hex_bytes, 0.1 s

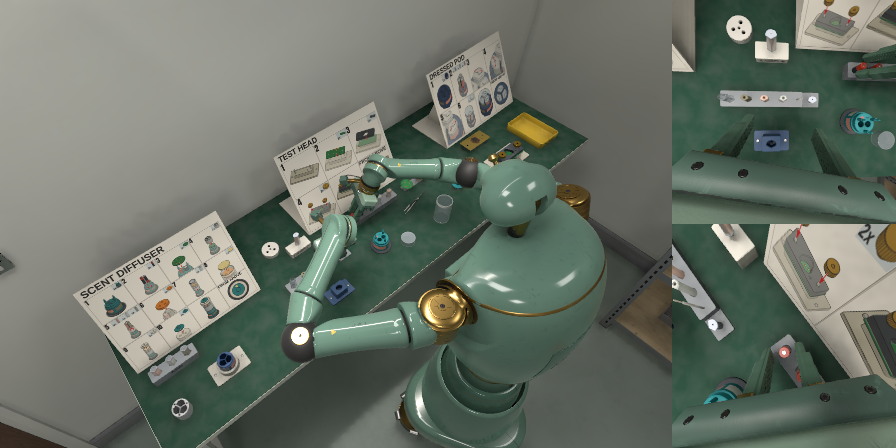R -5 1183 944, -38 92 -11, -25 1 97, 30. L -75 1087 726, -16 94 31, 89 0 45, 80. Base. Camera 2090, -4 79 61, 100 6 0

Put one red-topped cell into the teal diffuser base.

806804802800800800F11800800800800800800451800800800
